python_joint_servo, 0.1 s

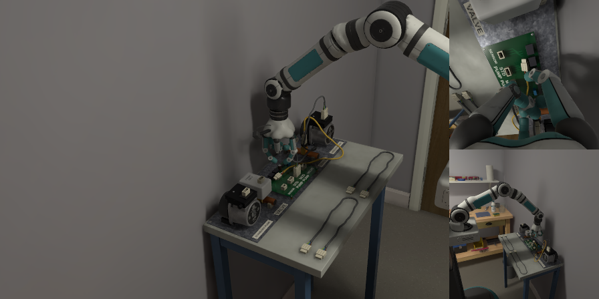R joints 2 56 75 7 51 64, 699 5 89, -3 10 -99, 33 -94 -10, 39, tips 0 28 100, 14 -4 147, 16 22 108, -16 22 108, -21 -7 146. Torso joints 805. Base. Camera -16 1241 1010, 52 -68 -52, -82 -56 -9
arm.servo_j([0.031, 0.978, 1.311, 0.127, 0.887, 1.116])
arm.gripper.move(0.039)
arm.move_thumb(0.000, 0.028, 0.100)
arm.move_index(0.014, -0.004, 0.147)
arm.move_middle(0.016, 0.022, 0.108)
arm.move_ring(-0.016, 0.022, 0.108)
arm.move_little(-0.021, -0.007, 0.146)
torso.move(0.805)
base.move(0.000, 0.000, 0.000)

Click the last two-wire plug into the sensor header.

arm.servo_j([0.033, 0.984, 1.299, 0.129, 0.893, 1.116])
arm.move_index(0.013, -0.004, 0.146)
arm.move_middle(0.016, 0.022, 0.109)
arm.move_ring(-0.016, 0.022, 0.109)
arm.move_little(-0.021, -0.006, 0.146)
